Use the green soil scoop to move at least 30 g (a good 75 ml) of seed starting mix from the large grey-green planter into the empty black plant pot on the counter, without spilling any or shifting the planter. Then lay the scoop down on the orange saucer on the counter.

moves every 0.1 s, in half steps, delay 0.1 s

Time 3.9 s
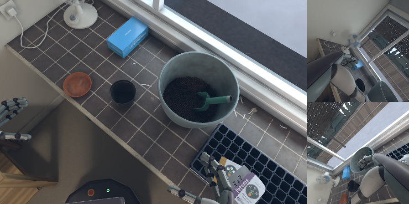C567 R531636259434525571575528561114t515476637i521609641m504609641r487610636l472611618e463620171 L407658300591518536538491408114t515524637i521391641m504391641r487390636l472389618e347621173

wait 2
Ri501500500r500488501l500497502
Ri502500500m501500500r501451491l498472508
Ri502500500m502500500r502430464l501433494
Rm502500500r503443438l505426459
Ri501500500r502474453l506459441
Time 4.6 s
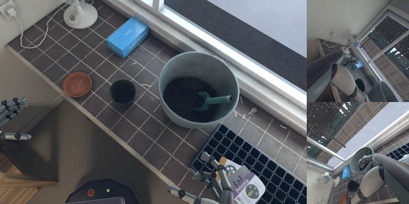C567 R531636259434525571575528561114t515475637i523609641m505609641r489545611l472555620e463620171 L407658300591518536538491408114t515524637i521391641m504391641r487390636l472389618e347621173

Rl504490458
Rr501499492l502501484
Rr500501494l501501494
hold
R504500501
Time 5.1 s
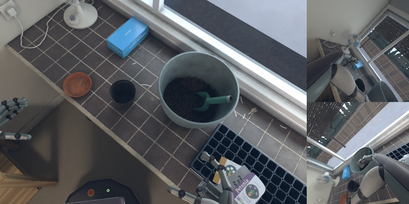C567 R531636259434525571575528561114t515475637i524609641m506609641r491532571l478531564e463620171 L407658300591518536538491408114t515524637i521391641m504391641r487390636l472389618e347621173

R513502503498500499500l500500499
R523504506497498497500
R534506509494498495500
R544510513492498494500
R554512516491498492500e556488520
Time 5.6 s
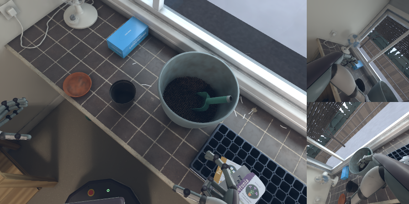C567 R535636259433527569574528561114t515475637i524609641m506609641r491532571l478532563e467619172 L407658300591518536538491408114t515524637i521391641m504391641r487390636l472389618e346621173

R564518519489496491500e566488523
R572522525488494490500e576488531
R578528530485494487500e580488542
R583532537483494486500e583488553
R587538542480494484500e584492561
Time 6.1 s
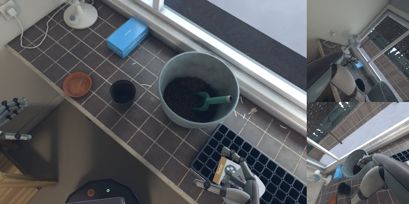C567 R549641264433538564574528561114t515475637i524609641m506609641r491532571l478532563e481617178 L407658300591518536538491408114t515524637i521391641m504391641r487390636l472389618e346621173

R589544549477492481500e587494571
R590548558474490478500e586498581
R589552565473488476500e585502592
R585554572470486473500e578508600
R579554580468484469500e571512609
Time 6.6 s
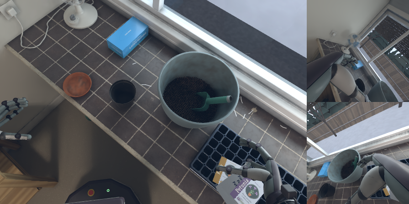C567 R568652274436558550574528561114t515475637i524609641m506609641r491532571l478532563e499615193 L407658300591518536538491408114t515524637i521391641m504391641r487390636l472389618e346621173

R571552587467484468500e561518615
R563550593465482464500
R556546600465480461500
R546540605466476459500
R534532610467474458500e516536629
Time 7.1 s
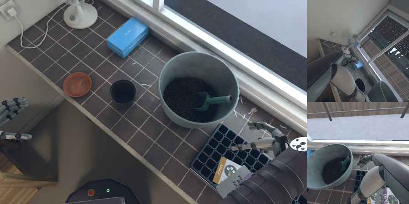C567 R585665293450584522571526565114t515475637i524609641m506609641r491532571l478532563e514621223 L407658300591518536538491408114t515524637i521391641m504391641r487390636l472389618e346621173

R521524613467472455500e501538628
R508516617468472453500e488540625
R495508617470472452500e479542617
R485502617473472454500e471544611
R473494615474472456500e465544603
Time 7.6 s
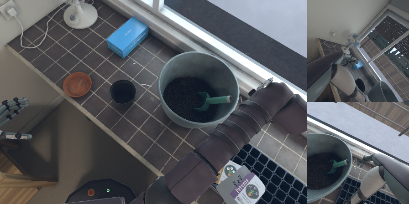C567 R590670313474596495566522572114t515475637i524609641m506609641r491532571l478532563e514628244 L407658301591518536538491408114t515524637i521391641m504391641r487390636l472389618e346621173

R463488612476472457500e460544594
R454486607480472458500e456542583
R449484600482474459500e455540574
R447482591484476463500e455538564
R447482581485478467500e459534557
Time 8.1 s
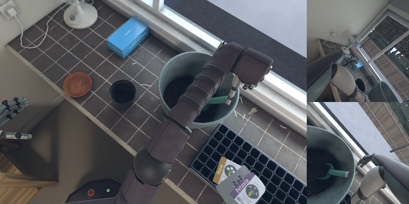C567 R584668335507597476556516581114t515475637i524609641m506609641r491532571l478532563e507637263 L407658301591518536538491408114t515524637i521391641m504391641r487390636l472389618e347621173

R450482568489480473500e462530546
R453484557491484477500
R459486544494486482500
R469490532496490486500
R479492519
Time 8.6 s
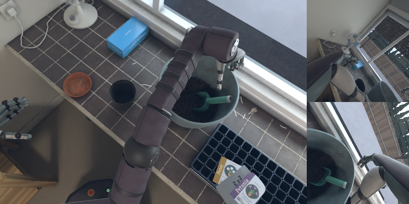C567 R576664349527592471548513587114t515475637i524609641m506609641r491532571l478532563e499643273 L407658301591518536538491408114t515524637i521391641m504391641r487390636l472389618e346621173

hold
hold
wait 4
R499496494
hold
hold
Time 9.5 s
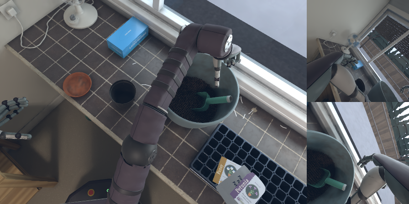C567 R574664351530591471547513587114t515475637i524609641m506609641r491532571l478532563e498644275 L407658301591518536538491408114t515524637i521391641m504391641r487390636l472389618e346621173

hold
hold
R499520494498500499500t500510502i500488500m500488500
R501546493t500511502
R503576490t500515502i500489500m500488500
R506596489i500489500m500488500
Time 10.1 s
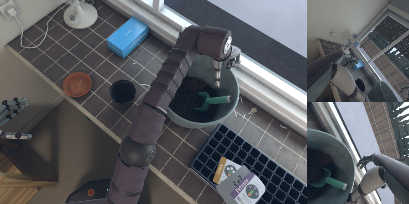C567 R574668350530591470547513587099t515484639i524598641m506598641r491532571l478532563e494640273 L407658301591518536538491408114t515524637i521391641m504391641r487390636l472389618e346621173

R507610488498500499500i500488500m500488500
R507614488i500489500m500488500
R506614487500500497500t500505498i500488500m500488500e470502509
R507614488500500497500t500509499i500495500m500495500
R507612488t500510500i500495500m500496500
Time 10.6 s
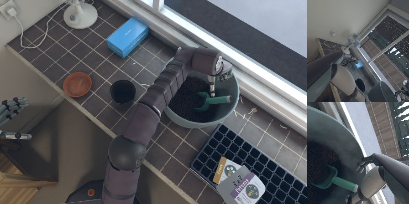C567 R576689348530590469547514587072t515494640i524582641m506581641r491532571l478532563e489638272 L407658301591518536538491408114t515524637i521391641m504391641r487390636l472389618e346621173

R510608485498500499500t500503500i500498500
R511592483t500507501i499492499m500493499r500500498l500500499
R512574482t500503500i500499500m500499500r500500499l501500500
R514554483t500504499l500500501
R513542485r500500501l500500501
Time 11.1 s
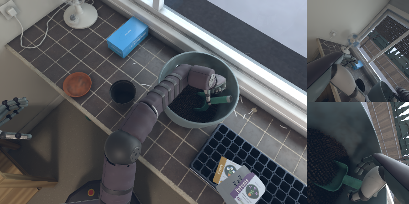C567 R578710345531590468547514587053t515506640i523573640m506574640r491532569l478532562e487641275 L407658301591518536538491408114t515524637i521391641m504391641r487390636l472389618e347621173

R509526489
hold
hold
Rt500503501i500495500m500495500
hold
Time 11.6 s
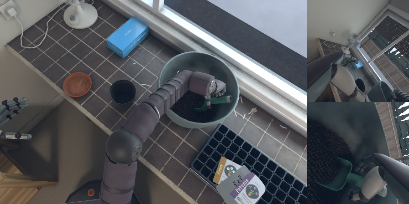C567 R580716344531590468547514587054t515507639i524576641m506576641r491532570l478532563e487642276 L407658301591518536538491408114t515524637i521391641m504391641r487390636l472389618e347621173

Rt500503500i500494500m500495500
Rt500503500i500494500m500495500
Ri500494500m500495500
Rt499502500i500494500m500495500
Rt500503500i500494500m500495500
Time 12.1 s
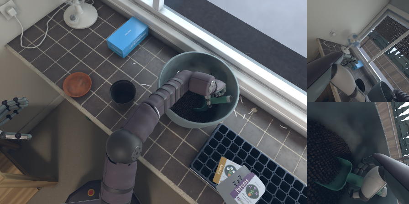C567 R580716344531590468547514587041t515512640i524567641m506568641r491532570l478532563e487642276 L407658301591518536538491408114t515524637i521391641m504391641r487390636l472389618e347621173

Rt500504500i500494500m500495500
Rt500505500i500494500m500495500
Rt500505500i500494500m500495500
Rt500506500i500499500m500495500
Rt500501500m500495500
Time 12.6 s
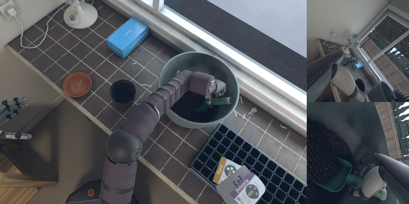C567 R580716344531590468547514587028t515517640i524559642m506560641r491532570l478532563e487642276 L407658301591518536538491408114t515524637i521391641m504391641r487390636l472389618e347621173

Rt500502500i499497499m500499500
Rt501517496i498489496m500493496r500500498l500500498
Rt502532491i497483493m500487493r500500496l500500497
Rt504542485i496478490m499482490l500500497
Rr500501496l500500497
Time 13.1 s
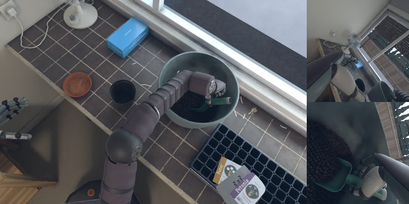C567 R580716344531590468547514587023t515519640i524558641m506557640r491532568l478532561e487642276 L407658301591518536538491408114t515524637i521391641m504391641r487390636l472389618e347621173

Ri496477490m499481490r500501496l500501497
Rl500501497
Rr500501497l500501497
Rr500501497l500501497
hold
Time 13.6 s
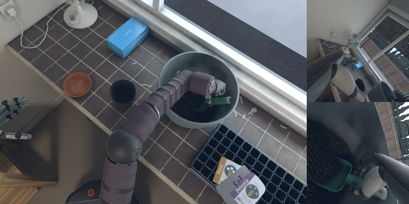C567 R580716344531590469547514587022t515520640i524558641m507557640r491534562l478533556e487642276 L407658301591518536538491408114t515524637i521391641m504391641r487390636l472389618e347621173

Rr500501497l500501497
hold
hold
Rr500501499l499502499
hold
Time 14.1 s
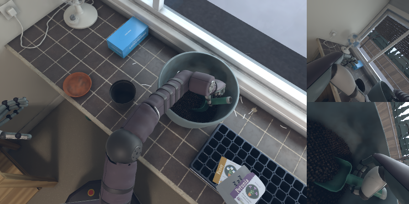C567 R580716344531590469547514587022t515520640i524558641m507557640r491535558l478534552e487642276 L407658301591518536538491408114t515524637i521391641m504391641r487390636l472389618e347621173

R501490498502500501500
R506478499503498503500
R512466502505496507500
R516458503506494508500
R516458503507496511500
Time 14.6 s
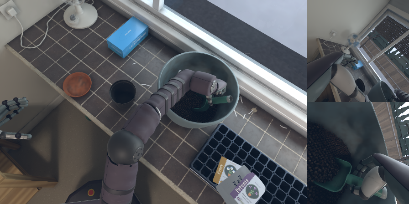C567 R580714344530591470546514588022t516520640i524558641m507557640r491536558l477536552e489641275 L407658301591518536538491408114t515524637i521391641m504391641r487390636l472389618e346621173

R509464505507496514500
R499474504507496516500
R488488505509498518500
R478498505509498520500
R469508506508500522500
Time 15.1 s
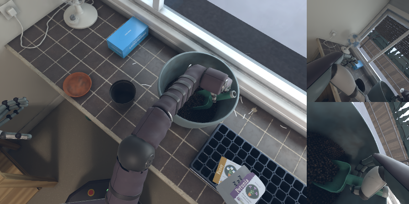C567 R582708346523594475542513590022t516520640i524558641m507557640r491536558l477536552e496639271 L407658301591518536538491408114t515524637i521391641m504391641r487390636l472389618e347621173

R471512504508500525500
R471516504507500526500
R475518505507500526500
R476518504507500526500
R479518504507500526500
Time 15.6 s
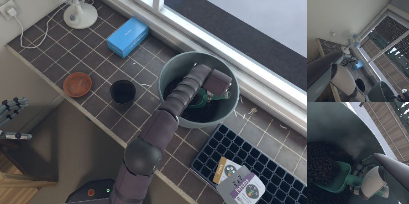C567 R576712347508598480540515590022t515520640i524558641m507556640r491536558l477536551e501639269 L407658301591518536538491408114t515524637i521391641m504391641r487390636l472389618e347621173

R482516500508500528500
R483514502508500528500
R484510500508500528500
R487504500507502526500
R490496500508502528500
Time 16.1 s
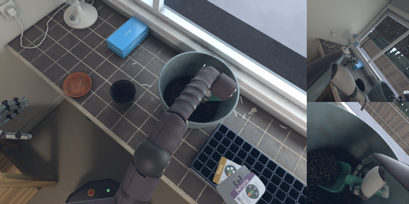C567 R572716348491598485537517591022t515520640i524558641m507556640r491536558l477536551e507641268 L407658301591518536538491408114t515524637i521391641m504391641r487390636l472389618e347621173

R491488498508504528500
R495478496508506528500
R498468493509508530500
R499456492510510532500
R499448492512512533500t503541485m499482492
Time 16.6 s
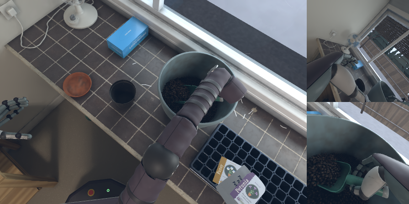C567 R569714349473596491536519591022t516520640i524558641m507556640r491536558l477536551e513643266 L407658301591518536538491408114t515524637i521391641m504391641r487390636l472389618e347621173

R499440492512516536500
R499436489514518537500
R500434487514518537500
R500434487516518537500
R499438489516518537500
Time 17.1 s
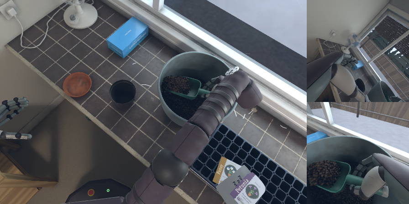C567 R568702348451587503542520589022t516520640i524558641m507557640r491536558l477536552e519643262 L407658301591518536538491408114t515524637i521391641m504391641r487390636l472389618e346621173

R500440487519520536500
R500442487519520536500
R503440484521518538500
R504436483521516538500
R508432481521516538500
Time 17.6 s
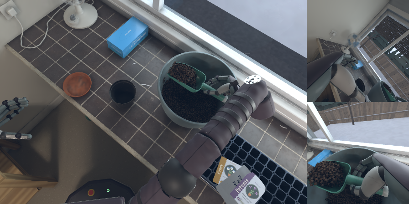C567 R568689347432570522548520585022t515520640i524558641m508557640r491536558l477536552e523641255 L407658301591518536538491408114t515524637i521391641m504391641r487390636l472389618e346621173

R511426480522514536500
R514430480520512532500
R512438482518510525500t505540485m498481491
R509458486512506517500
hold
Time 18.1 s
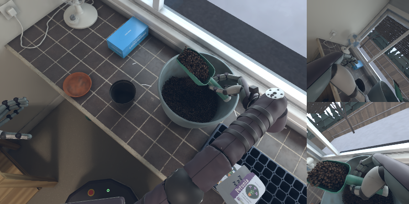C567 R569675345421548538552519583022t515520640i524557641m508557640r491536558l477536552e527639249 L407658301591518536538491408114t515524637i521391641m504391641r487390636l472389618e346621173

hold
hold
hold
hold
hold
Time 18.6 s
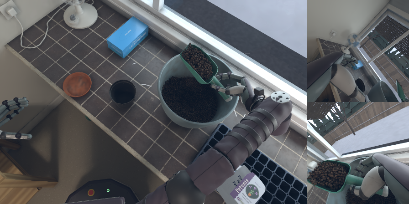C567 R570672344420544540552519583022t515520640i524558641m508557640r491536558l477536552e528639248 L407658301591518536538491408114t515524637i521391641m504391641r487390636l472389618e346621173

hold
hold
hold
hold
R494494498501500498500
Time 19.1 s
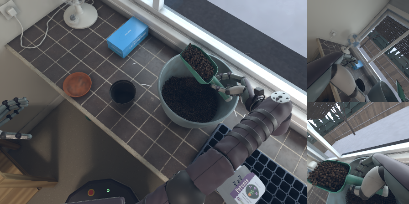C567 R570672344420544540552519583022t515520640i524558641m508557640r491536558l477536552e528639248 L407658301591518536538491408114t515524637i521391641m504391641r487390636l472389618e346621173

R482484500500502497500
R462470505498504496500
R437454511498506493500
R416442514496508492500t506540485
R396438513495510488500
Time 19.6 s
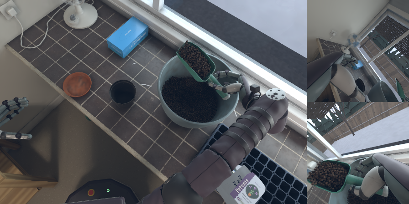C567 R565669345422546541554519582022t515520640i524558641m508557640r491536558l477536552e524634246 L407658301591518536538491408114t515524637i521391641m504391641r487390636l472389618e346621173

R380440511493510486500
R367452502490512484500
R359468493488514483500
R356488480487514481500
R358506469488514480500
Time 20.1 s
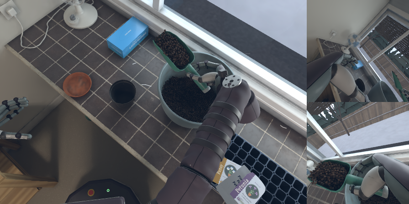C567 R542659348430556544562519576022t517520640i524558641m508556640r491536558l477536552e510621230 L407658301591518536538491408114t515524637i521391641m504391641r487390636l472389618e346621173

R367524454486514479500
R376540443485514477500
R389556433485512477500
R403570426483512476500
R421582423484510479500
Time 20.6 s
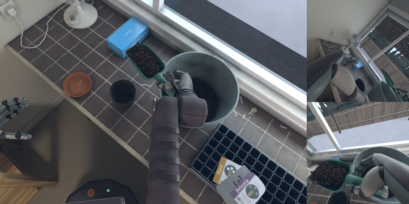C567 R515666339444571543573517567022t517520640i524558641m507556640r491536558l477536552e507616207 L407658301592518536538491408114t515524637i521391641m504391641r487390636l472389618e347621173

R438590424482508480500
R458592435484506485500
R473592444485506487500
R487586456486504489500e491498495
R495578465488502490500
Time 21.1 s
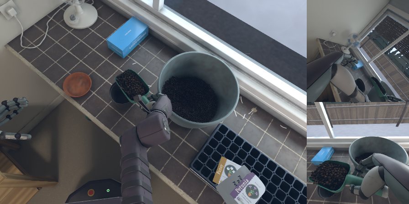C567 R503687324458583536579514560022t517520640i524558641m507556640r491536558l477536552e500615197 L407658300591518536538491408114t515524637i521391641m504391641r487390636l472389618e347621173

R500566474491500492500
R501554480492500494500
R501534486
hold
hold
